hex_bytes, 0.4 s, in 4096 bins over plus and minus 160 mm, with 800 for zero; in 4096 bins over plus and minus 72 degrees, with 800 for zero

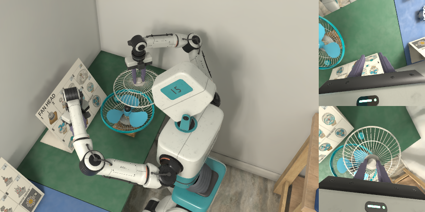R -43 1370 1240, 0 100 1, 93 -1 37, 35. L -311 1389 926, 0 100 0, -55 0 -84, 54. Base. Camera 1622, 4 79 61, 100 -5 0

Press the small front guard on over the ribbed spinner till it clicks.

4DA4AC7A3800800800FF380080080080080080094D800800800
